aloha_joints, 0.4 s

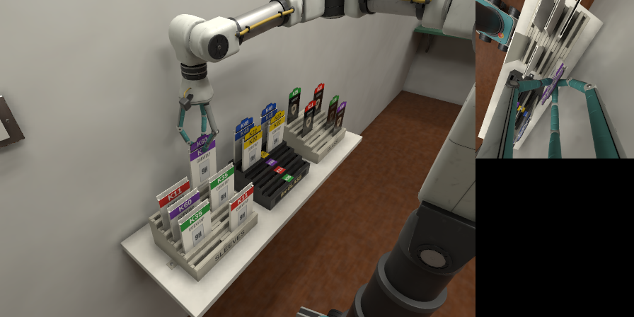R joints 88 20 -100 99 86 -80 79, 561 17 246, 1 0 -100, 100 0 1, 2, tips 0 -12 199, 4 3 199, -5 3 198. Torso joints 470. Base. Camera 65 448 698, 51 -61 -60, -76 -65 0
[1.543, 0.352, -1.746, 1.727, 1.502, -1.393, 1.384, 0.01, 0.000, -0.012, 0.199, 0.004, 0.003, 0.199, -0.005, 0.003, 0.198, 0.470, 0.000, 0.000, 0.000]

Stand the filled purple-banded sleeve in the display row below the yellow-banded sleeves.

[1.659, 0.386, -1.656, 1.769, 1.629, -1.511, 1.378, 0.02, 0.000, 0.001, 0.194, -0.011, -0.007, 0.191, 0.009, -0.006, 0.192, 0.471, 0.000, 0.000, 0.000]
